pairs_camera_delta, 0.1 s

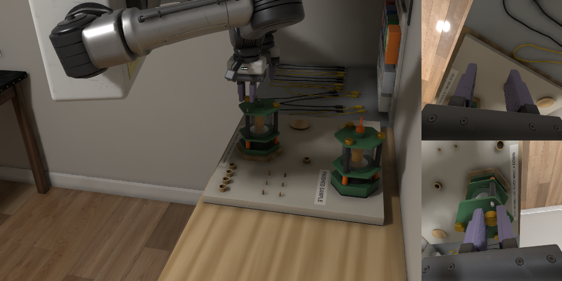R 99 -121 1266, 6 88 48, -96 -7 26, 17. L 174 -213 1555, 5 87 48, 100 -9 4, 42. Base. Camera 728, -6 -87 -48

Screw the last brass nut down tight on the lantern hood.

R: position x=+1 y=+10 z=+7 rotation rx=+0.0 ry=-0.9 rz=-0.5 grip=-6 | L: position x=+0 y=+0 z=+0 | base forward=+0 left=+0 turn_left=+0.0
